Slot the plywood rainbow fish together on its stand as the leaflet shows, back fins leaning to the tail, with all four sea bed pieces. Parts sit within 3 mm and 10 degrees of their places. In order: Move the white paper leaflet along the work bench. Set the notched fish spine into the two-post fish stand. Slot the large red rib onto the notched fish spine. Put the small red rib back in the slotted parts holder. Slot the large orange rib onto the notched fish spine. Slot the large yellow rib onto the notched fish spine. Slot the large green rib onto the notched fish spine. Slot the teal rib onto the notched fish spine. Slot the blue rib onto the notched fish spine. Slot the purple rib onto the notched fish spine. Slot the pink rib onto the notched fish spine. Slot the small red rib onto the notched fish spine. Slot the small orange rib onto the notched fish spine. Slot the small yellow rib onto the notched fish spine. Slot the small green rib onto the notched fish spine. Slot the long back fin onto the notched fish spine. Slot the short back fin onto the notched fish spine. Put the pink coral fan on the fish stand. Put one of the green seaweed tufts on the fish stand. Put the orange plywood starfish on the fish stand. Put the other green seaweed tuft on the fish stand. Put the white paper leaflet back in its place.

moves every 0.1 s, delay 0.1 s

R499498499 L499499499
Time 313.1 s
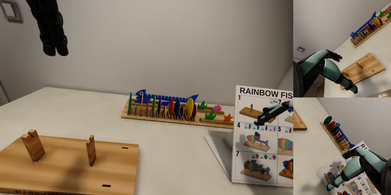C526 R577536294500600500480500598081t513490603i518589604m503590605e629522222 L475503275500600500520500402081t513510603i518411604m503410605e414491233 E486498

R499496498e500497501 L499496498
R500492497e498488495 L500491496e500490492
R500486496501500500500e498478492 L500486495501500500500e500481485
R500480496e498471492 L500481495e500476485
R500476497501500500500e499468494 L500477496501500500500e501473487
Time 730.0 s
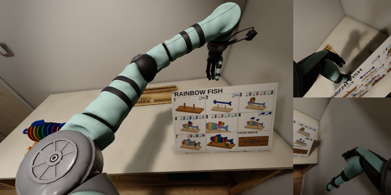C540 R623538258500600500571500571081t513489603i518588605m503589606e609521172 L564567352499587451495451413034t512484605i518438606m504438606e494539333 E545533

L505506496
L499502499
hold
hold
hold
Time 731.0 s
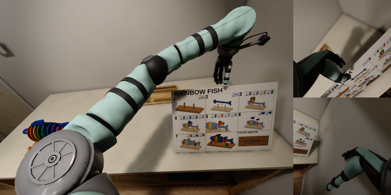C540 R622538258500600500571500571081t513489603i518588605m503589606e609521172 L569572349498587450497450413026t513480605i518442606m504442606e498541331 E545533

L498518489t500495499i500504499m500502499
L498515489t500499499i500502499
L498510493t500497499i500503499m500502499
L498503497i500502500
hold
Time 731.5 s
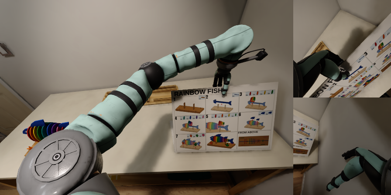C540 R622538258500600500571500571081t513489603i518588605m503589606e609521172 L569581344498587450498450413017t513475604i518446605m504445605e496547333 E545533

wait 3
Lt500502501i500498500m499500501
L498499499t500500501i500501500m500499501
Lt500499500
Lt500501500i500499500m500501500
L498498500
hold
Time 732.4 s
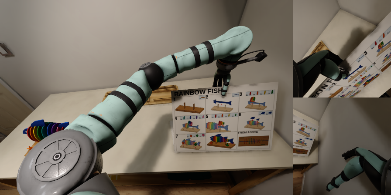C540 R622538258500600500571500571081t513489603i518588605m503589606e609521172 L569582344498587450497450413014t513474604i518448605m504446605e495547333 E545533

Lt500499500i500502500m500502500
Lt500497500i500503500m500505500
hold
Lt500497500i500504500m500505500
Lt500497500m500505500
Lt500497500i500504500m500505500
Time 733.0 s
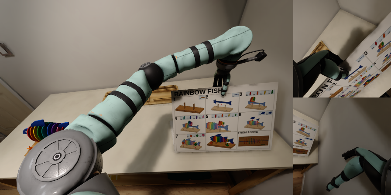C540 R622538258500600500571500571081t513489603i518588605m503589606e609521172 L569582344498587450497450413009t513472604i518450605m504451605e495547333 E545533

Lt500497500i500504500m500505500
Lt500500501i500504500m500504500
Lt500502500i500504500
Lt500499500i500504500m500501500
Lt500493498i500502499m500502499
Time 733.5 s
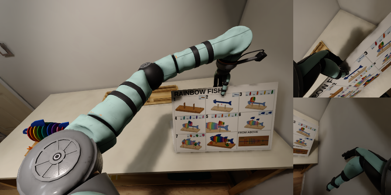C540 R622538258500600500571500571081t513489603i518588605m503589606e609521172 L569582344498587450497450413002t513471605i518455605m503457606e495547333 E545533

Lt501487496i499505497m500504498
Lt502483494i499507496m500506497
Lt502485494
Li500508496m501507496
hold
Lt501486495
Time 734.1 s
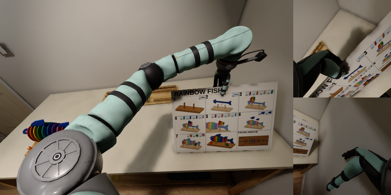C540 R622538258500600500571500571081t513489603i518588605m503589606e609521172 L569582344498587450497450413000t513468604i517457604m503457606e495547333 E545533

L498497498501500500500i499507497
L498493490504500500500
L498488480508500499500
L498485472512500499500
L498485469513500500500
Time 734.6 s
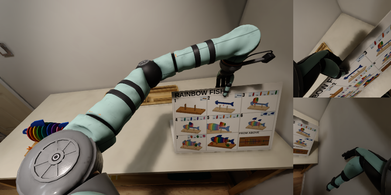C540 R622538258500600500571500571081t513489603i518588605m503589606e609521172 L568580340499590456497456410000t513468604i517457604m504457605e494545334 E545533

L498484471511500500500
L498482475509500500500
L498478486506500500500
L496474497
L485481510
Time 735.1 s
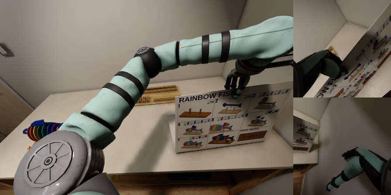C540 R622538258500600500571500571081t513489603i518588605m503589606e609521172 L568570327499597475497475403000t513468604i517456604m504458605e495534332 E545533

L473492520499499500500
L465497526
L462497529500499500500
L462496529500499500500
L464497526
